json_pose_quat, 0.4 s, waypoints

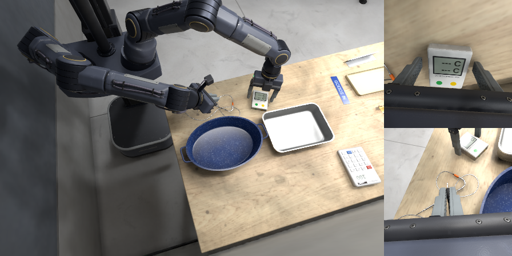R 410 403 108, -25 69 -68, 94 34 0, 5. L 410 621 19, 19 -10 -98, 46 89 0, 90. Camera 819 210 819, -40 9 -91, 27 96 -2
{"right": {"position": [0.410, 0.403, 0.108], "rotation": [0.326, -0.528, -0.750, -0.228], "gripper": 0.005}, "left": {"position": [0.410, 0.621, 0.019], "rotation": [0.103, 0.236, 0.966, -0.024], "gripper": 0.090}}

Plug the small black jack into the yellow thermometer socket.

{"right": {"gripper": 0.000}, "left": {"rotation": [0.102, 0.236, 0.966, -0.025], "gripper": 0.050}}
